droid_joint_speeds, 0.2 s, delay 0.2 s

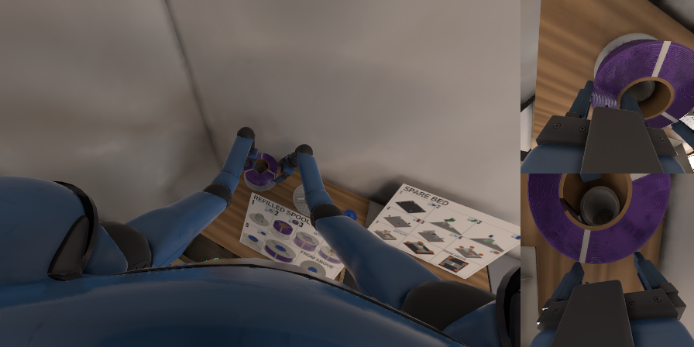R joints -12 32 54 24 -79 -76, 614 -7 929, 3 42 -91, 100 -8 0, 94. L joints -6 33 59 0 -92 3, 628 159 950, 0 0 -100, -6 -100 0, 51. Torso joints 817. Base. Camera 100 11 1728, 52 9 -85, 16 -99 0

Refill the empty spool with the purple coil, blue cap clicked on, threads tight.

[-0.03, 0.04, -0.07, 0.00, 0.04, 0.02, 0.00, -0.01, 0.00, -0.08, 0.00, 0.08, 0.01, 0.62, 0.000, 0.000, 0.000, 0.00]
